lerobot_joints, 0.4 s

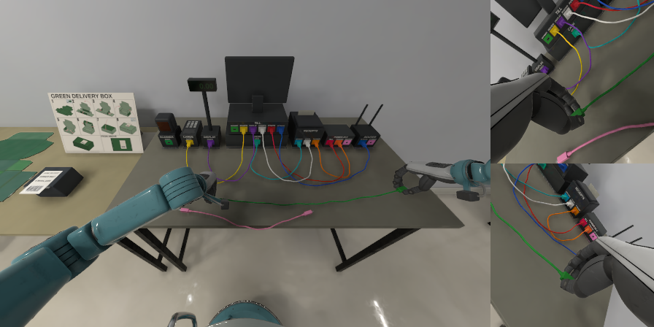R joints 49 89 -57 94 97 -38 -18, 462 -513 83, 1 -4 -100, 96 29 0, 11, tips 15 34 124, 21 59 125, 4 60 125. L joints 44 30 -56 125 17 -98 58, 447 113 55, 1 4 -100, -100 6 -1, 11, tips 15 -34 124, 20 -59 125, 4 -60 125. Torso joints 313. Base. Head 0 46. Camera 147 0 520, 70 0 -72, 0 -100 0
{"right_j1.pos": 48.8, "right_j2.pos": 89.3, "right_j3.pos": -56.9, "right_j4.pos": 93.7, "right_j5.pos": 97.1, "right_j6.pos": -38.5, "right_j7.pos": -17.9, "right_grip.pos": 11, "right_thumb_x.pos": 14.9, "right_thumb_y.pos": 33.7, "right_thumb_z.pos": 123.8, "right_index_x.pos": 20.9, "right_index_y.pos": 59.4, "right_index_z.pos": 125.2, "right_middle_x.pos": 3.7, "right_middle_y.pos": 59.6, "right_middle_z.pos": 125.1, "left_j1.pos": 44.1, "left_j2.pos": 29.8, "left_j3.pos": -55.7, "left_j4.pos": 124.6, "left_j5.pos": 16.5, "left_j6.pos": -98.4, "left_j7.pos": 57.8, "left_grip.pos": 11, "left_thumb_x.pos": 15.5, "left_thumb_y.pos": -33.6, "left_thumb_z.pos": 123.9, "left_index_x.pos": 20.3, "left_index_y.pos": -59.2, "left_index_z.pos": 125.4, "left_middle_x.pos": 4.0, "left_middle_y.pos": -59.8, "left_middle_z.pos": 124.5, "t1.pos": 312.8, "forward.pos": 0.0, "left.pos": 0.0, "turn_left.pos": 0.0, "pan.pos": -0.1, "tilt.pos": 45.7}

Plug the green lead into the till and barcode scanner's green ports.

{"right_j1.pos": 52.0, "right_j2.pos": 87.8, "right_j3.pos": -53.0, "right_j4.pos": 91.9, "right_j5.pos": 106.9, "right_j6.pos": -48.7, "right_j7.pos": -35.4, "right_grip.pos": 0, "right_thumb_x.pos": 16.3, "right_thumb_y.pos": 52.6, "right_thumb_z.pos": 116.9, "right_index_x.pos": 20.2, "right_index_y.pos": 46.8, "right_index_z.pos": 120.7, "right_middle_x.pos": 4.1, "right_middle_y.pos": 53.1, "right_middle_z.pos": 122.5, "left_j1.pos": 50.9, "left_j2.pos": 29.6, "left_j3.pos": -52.3, "left_j4.pos": 124.4, "left_j5.pos": 29.5, "left_j6.pos": -95.5, "left_j7.pos": 45.0, "left_grip.pos": 0, "left_thumb_x.pos": 17.4, "left_thumb_y.pos": -52.1, "left_thumb_z.pos": 116.9, "left_index_x.pos": 19.9, "left_index_y.pos": -45.6, "left_index_z.pos": 120.4, "left_middle_x.pos": 4.2, "left_middle_y.pos": -54.0, "left_middle_z.pos": 121.9, "t1.pos": 312.7, "forward.pos": 0.2, "left.pos": 0.0, "turn_left.pos": 0.0, "pan.pos": 0.0, "tilt.pos": 45.7}
